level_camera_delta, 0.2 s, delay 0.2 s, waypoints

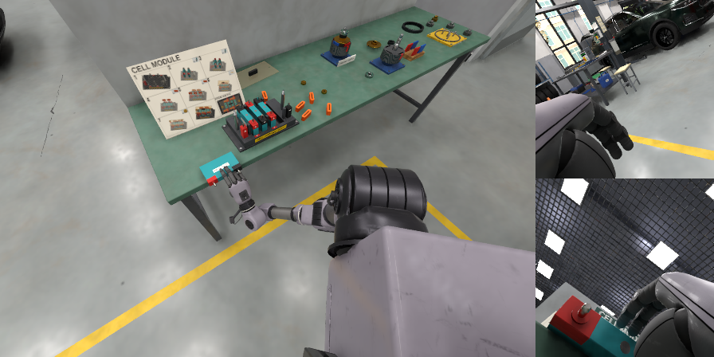R -172 690 435, -55 0 83, 0 -100 0, 43, tips 15 18 124, 23 76 125, 5 76 125, -11 40 66, -27 38 60. L -120 730 -325, -27 94 19, 95 29 -9, 42, tips 15 -18 124, 23 -75 125, 5 -75 125, -13 -76 122, -34 -76 109. Base. Camera 1507, 0 86 52, 100 0 0

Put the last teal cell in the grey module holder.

R500500500499501499478t500511500i499490500m500489500r500500500l500500499 L500500500500500500499t500500500i500500500m500501500r500500500l500500500 B500500500
